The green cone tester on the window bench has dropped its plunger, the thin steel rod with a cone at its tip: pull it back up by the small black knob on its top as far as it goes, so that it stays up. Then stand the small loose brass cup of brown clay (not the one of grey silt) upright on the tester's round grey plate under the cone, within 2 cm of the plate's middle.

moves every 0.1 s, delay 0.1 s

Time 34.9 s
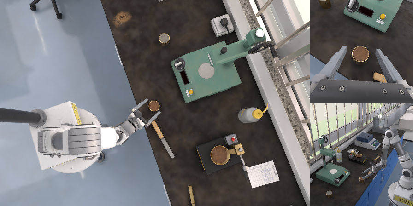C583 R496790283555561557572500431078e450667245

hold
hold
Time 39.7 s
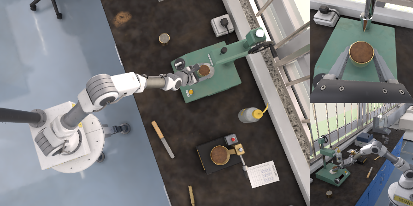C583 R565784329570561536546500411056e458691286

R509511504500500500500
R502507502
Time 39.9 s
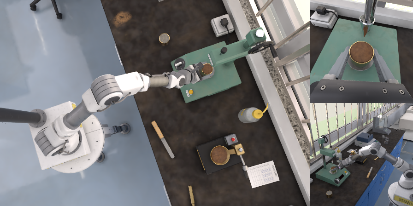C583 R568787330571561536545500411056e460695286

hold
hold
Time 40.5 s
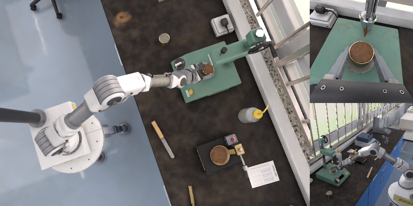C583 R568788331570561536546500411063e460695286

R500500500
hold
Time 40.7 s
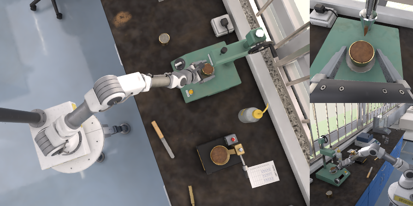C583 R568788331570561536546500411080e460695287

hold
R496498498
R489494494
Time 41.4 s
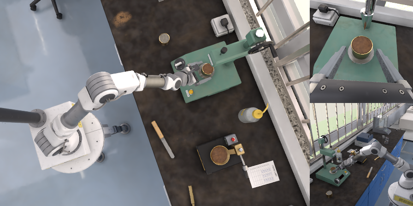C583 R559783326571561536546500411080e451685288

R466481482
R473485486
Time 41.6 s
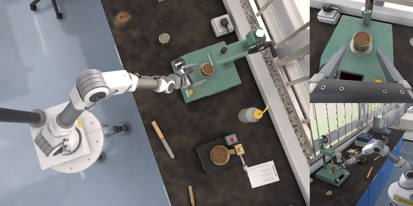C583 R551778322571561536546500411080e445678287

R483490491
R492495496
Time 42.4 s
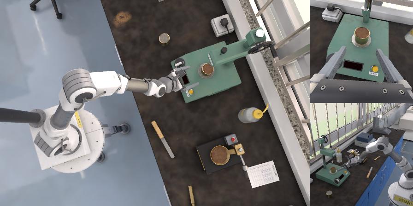C583 R545775319570561536546500411080e442675286

hold
hold
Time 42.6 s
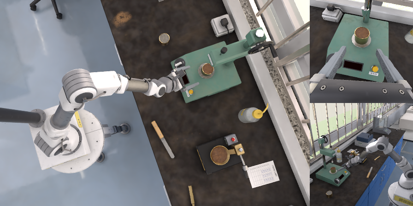C583 R545775319570561536546500411080e442675286

hold
hold
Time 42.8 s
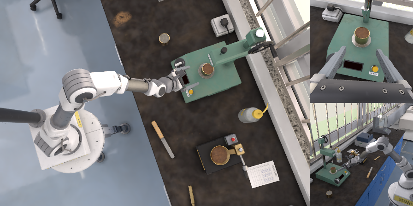C583 R545775319570561536546500411080e442675286

done
